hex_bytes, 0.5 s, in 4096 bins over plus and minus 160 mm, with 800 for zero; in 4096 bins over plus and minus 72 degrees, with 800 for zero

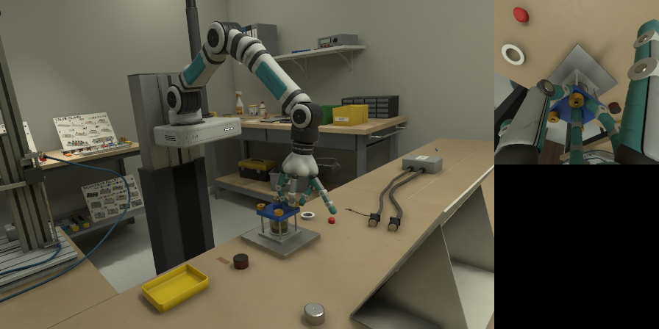R 112 347 877, -17 99 1, -85 -14 -50, 30, tips 0 -23 147, 113 -37 129, 14 19 147, -13 18 146, -112 -37 130. Camera 465, -2 25 97, 100 8 0

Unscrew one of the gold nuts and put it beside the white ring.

7F5801806800805DE5E0380083E8018008008007D57B88008227C27FD800800800
